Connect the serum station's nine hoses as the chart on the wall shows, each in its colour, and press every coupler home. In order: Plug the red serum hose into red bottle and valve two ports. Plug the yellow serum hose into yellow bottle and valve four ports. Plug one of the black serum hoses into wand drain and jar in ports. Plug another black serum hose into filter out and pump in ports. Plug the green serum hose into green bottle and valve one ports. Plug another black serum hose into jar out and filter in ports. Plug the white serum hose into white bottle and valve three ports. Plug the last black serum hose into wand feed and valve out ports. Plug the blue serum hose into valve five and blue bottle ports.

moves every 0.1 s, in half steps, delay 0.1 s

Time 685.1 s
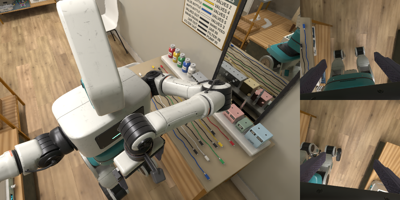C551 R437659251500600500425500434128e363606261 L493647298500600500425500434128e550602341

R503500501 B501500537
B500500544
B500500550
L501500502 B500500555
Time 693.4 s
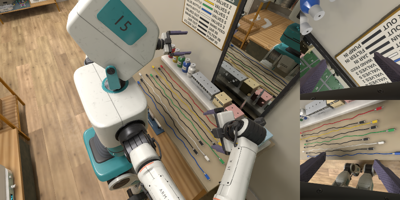C551 R563662347493584554518554418128e527620248 L560663505597509521486449585128e422636496

R549488562546528514500
R554484560545530516500
R559484556544530519500e513544501
R562486552544532519500e517542504
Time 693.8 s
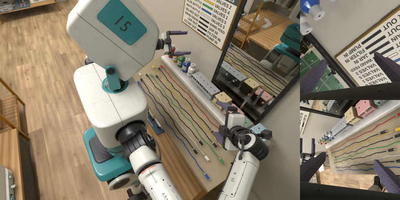C551 R573660360499560580494580440128e529630247 L560663505597509521486449585128e422636496

R566490551542532518500
R566494547537532517500
R567502542534532519500e523536514 Le499500498
R565508538532530520500e526532517
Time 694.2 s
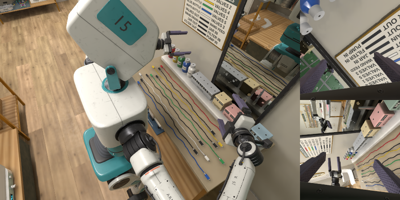C551 R587658371512533593471591471128e533640249 L560663505597509521486449585128e422636496

R564514535527530519500e528524521 Le501494497
R560522532523530519500e529520523
R555526529519528516500e529514525
R549532525515526516500
